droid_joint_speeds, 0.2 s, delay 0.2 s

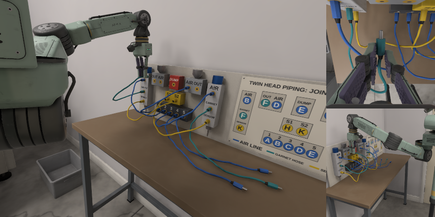R joints -69 113 73 77 -109 -103 -16, 738 232 277, 12 0 -99, 1 -100 0, 13. Torso joints 617. Base. Camera 166 -353 353, 76 58 -29, 63 -77 8

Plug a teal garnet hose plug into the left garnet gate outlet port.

[0.00, 0.01, 0.04, 0.01, -0.02, 0.04, 0.00, 1.00, 0.000, 0.000, 0.000, 0.00]
